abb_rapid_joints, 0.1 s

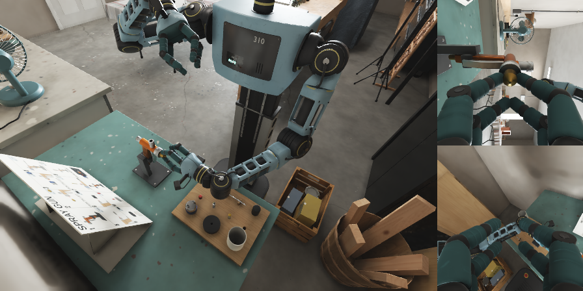R joints 59 54 -24 144 91 -72 139, 356 -52 1301, 40 76 -52, 67 -63 -40, 22, tips 19 -19 131, 19 19 131, -19 19 131, -19 -19 131. L joints 16 6 -28 77 -77 66 -91, 442 -94 1000, -2 -100 0, 0 0 100, 13, tips 18 14 131, 19 -15 131, -19 -6 128, -19 6 128. Torso joints 802. Base. Camera 732 281 1559, -56 -34 -75, -56 83 4
T_ROB_R: MoveAbsJ [59.0,54.4,-24.4,144.0,91.1,-72.1,138.7], vmax, fine, tool0;
T_ROB_R: g_MoveTo 22.1;
T_ROB_R: Set_thumb [18.6,-19.0,131.3];
T_ROB_R: Set_index [18.6,19.3,131.4];
T_ROB_R: Set_middle [-18.6,19.3,131.4];
T_ROB_R: Set_ring [-18.6,-19.3,131.4];
T_ROB_L: MoveAbsJ [16.0,6.2,-27.9,77.4,-76.7,65.9,-91.2], vmax, fine, tool0;
T_ROB_L: g_MoveTo 13.3;
T_ROB_L: Set_thumb [18.5,14.5,130.6];
T_ROB_L: Set_index [18.6,-15.1,130.8];
T_ROB_L: Set_middle [-18.6,-5.8,128.0];
T_ROB_L: Set_ring [-18.6,5.8,128.0];
Set_torso [802.3];
Set_base [0.0,0.0,0.0];

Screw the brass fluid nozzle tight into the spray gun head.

T_ROB_R: MoveAbsJ [59.0,54.3,-24.5,143.9,91.0,-72.2,138.7], vmax, fine, tool0;
T_ROB_R: g_MoveTo 21.7;
T_ROB_R: Set_index [18.6,19.2,131.6];
T_ROB_R: Set_middle [-18.6,19.2,131.6];
T_ROB_R: Set_ring [-18.6,-19.2,131.6];
T_ROB_L: MoveAbsJ [16.3,4.0,-25.8,73.7,-78.1,67.9,-128.4], vmax, fine, tool0;
T_ROB_L: g_MoveTo 0.0;
T_ROB_L: Set_thumb [18.5,3.1,126.3];
T_ROB_L: Set_index [18.6,2.3,123.3];
T_ROB_L: Set_middle [-18.6,3.7,123.4];
T_ROB_L: Set_ring [-18.6,-3.7,123.4];
